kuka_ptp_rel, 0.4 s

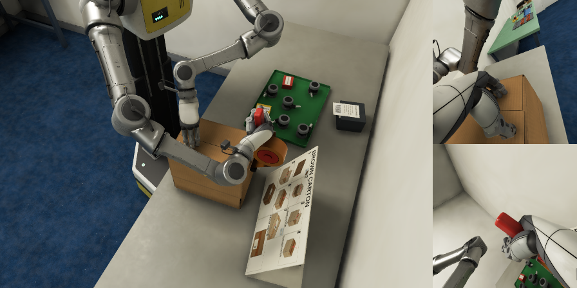R joints 56 37 -78 54 5 81 140, 617 -78 1196, -76 65 4, 64 74 23, 0, tips 23 68 116, 22 44 72, 5 41 71, -10 38 66. L joints 71 8 -96 109 25 -75 91, 437 -222 1029, 1 -1 -100, -80 60 -1, 69, tips 12 -8 133, 24 -93 135, 7 -93 135, -11 -94 131. Torso joints 918. Base. Camera 1044 -687 1992, -42 42 -80, 72 69 -1

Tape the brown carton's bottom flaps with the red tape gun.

R: PTP_REL {A1 0.71, A2 4.43, A3 2.30, A4 8.08, A5 -0.44, A6 -3.94, A7 1.32}
L: GRIP(71.9)
